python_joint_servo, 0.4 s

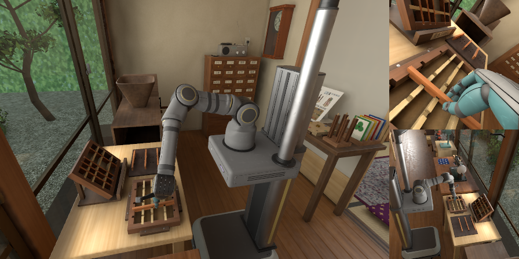R joints 3 70 44 94 99 -79 -9, 447 121 41, 10 2 -99, 1 -100 -2, 6, tips 13 28 105, 17 47 106, 4 47 105. Torso joints 567. Base. Camera 424 675 649, -20 -87 -45, -98 21 2
arm.servo_j([0.049, 1.215, 0.761, 1.645, 1.728, -1.381, -0.153])
arm.gripper.move(0.006)
arm.move_thumb(0.013, 0.028, 0.105)
arm.move_index(0.017, 0.047, 0.106)
arm.move_middle(0.004, 0.047, 0.105)
torso.move(0.567)
base.move(0.000, 0.000, 0.000)

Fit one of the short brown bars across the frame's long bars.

arm.servo_j([0.049, 1.217, 0.759, 1.646, 1.726, -1.378, -0.151])
arm.gripper.move(0.004)
arm.move_thumb(0.013, 0.029, 0.104)
arm.move_index(0.017, 0.047, 0.105)
